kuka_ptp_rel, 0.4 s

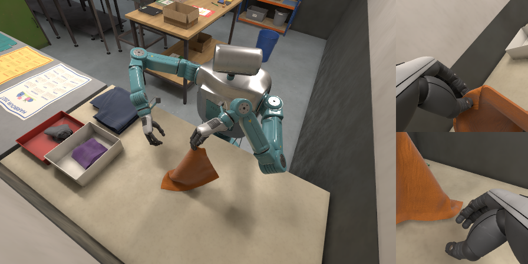R joints 127 63 -115 115 116 -31 28, 521 -147 912, -23 59 -78, 93 37 1, 37, tips 15 21 124, 21 73 126, 4 74 125. L joints 95 27 -41 123 48 -99 47, 548 74 1079, 38 -16 -91, -84 36 -41, 1, tips 17 -42 123, 22 -59 126, 4 -57 126. Torso joints 156. Base. Camera 907 268 1684, -54 -29 -79, -55 83 7

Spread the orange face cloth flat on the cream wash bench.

R: PTP_REL {A1 -4.82, A2 2.46, A3 2.19, A4 0.69, A5 5.35, A6 6.85, A7 1.38}
L: PTP_REL {A1 6.76, A2 -4.26, A3 -0.88, A4 -3.22, A5 -4.03, A6 -3.93, A7 3.32}
L: GRIP(0.0)
L: SET_thumb({thumb_x 0.6, thumb_y -1.1, thumb_z -0.8})
